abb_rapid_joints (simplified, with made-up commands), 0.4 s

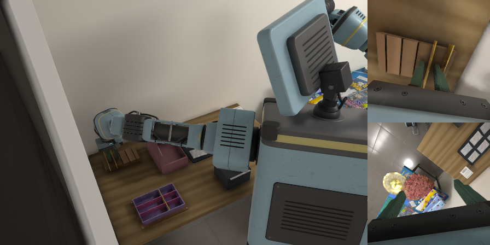R joints 131 1 -76 60 -75 114 -115, 485 10 457, 0 0 -100, 0 100 0, 110. L joints 55 92 -80 49 121 -61 -11, 204 817 40, 0 0 -100, -64 77 0, 22. Torso joints 475. Base. Camera -695 190 1075, 74 22 -63, 25 -97 -5
T_ROB_R: MoveAbsJ [130.6,1.1,-76.0,59.8,-75.5,113.5,-115.5], v10, fine, tool0;
T_ROB_R: g_MoveTo 110.0;
T_ROB_L: MoveAbsJ [55.0,92.0,-80.0,49.3,121.5,-60.6,-11.0], v10, fine, tool0;
T_ROB_L: g_MoveTo 22.3;
Set_torso [475.3];
Set_base [0.0,0.0,0.0];

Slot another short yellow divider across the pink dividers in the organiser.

T_ROB_L: g_MoveTo 0.0;
Set_base [0.0,-0.1,0.0];
